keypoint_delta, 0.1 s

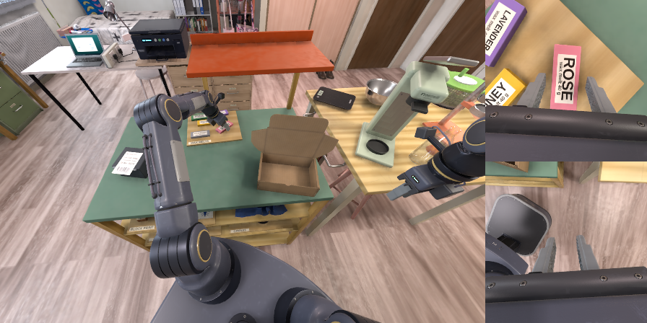R 415 416 217, -1 100 8, 98 0 21, 30. L -103 618 726, 29 90 32, 74 0 -67, 58. Base. Camera 650, 0 79 62, 100 0 0

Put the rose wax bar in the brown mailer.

R500500500 L500503500479500518521500481 B500500500
